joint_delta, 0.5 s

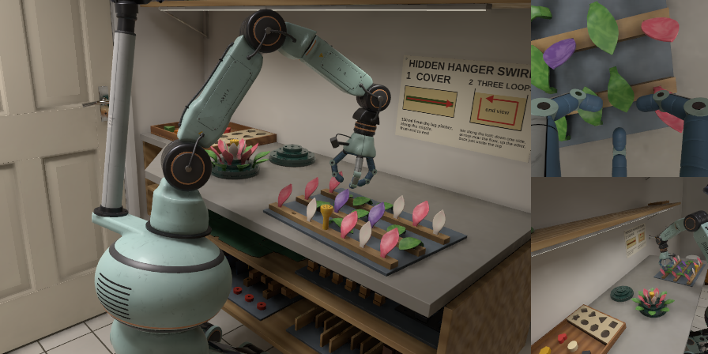R joints 39 18 98 5 68 -74, 324 -281 60, -18 10 -98, 84 53 -10, 47, tips 0 -31 133, 27 16 133, -27 16 132. Torso joints 167. Base. Camera -830 -818 499, 77 55 -32, 59 -81 2

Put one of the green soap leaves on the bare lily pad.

R489513531488457511500t500500500i500500500m500500500 B500500500
